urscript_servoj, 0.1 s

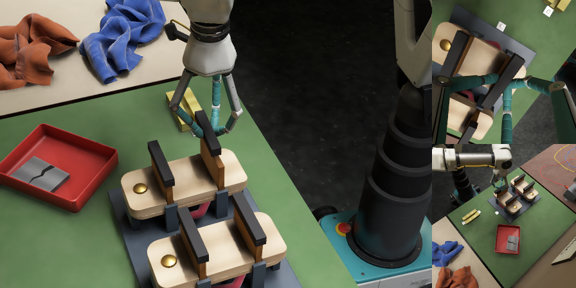R joints 119 8 -108 83 -65 81 62, 500 112 166, 0 -1 -100, -99 -11 0, 10, tips 0 -15 197, 2 9 195, -5 9 196. Torso joints 288. Camera 698 919 922, -18 -70 -69, -97 25 1
servoj([2.0825, 0.1436, -1.8786, 1.4485, -1.1285, 1.4051, 1.0901])
rq_move(240)
set_thumb([0.000, -0.015, 0.197])
set_index([0.002, 0.009, 0.195])
set_middle([-0.005, 0.009, 0.196])
set_torso([0.288])

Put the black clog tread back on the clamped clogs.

servoj([2.0689, 0.1117, -1.8775, 1.4466, -1.1333, 1.3854, 1.1193])
rq_move(168)
set_thumb([0.000, 0.026, 0.177])
set_index([-0.036, -0.021, 0.167])
set_middle([0.035, -0.021, 0.167])
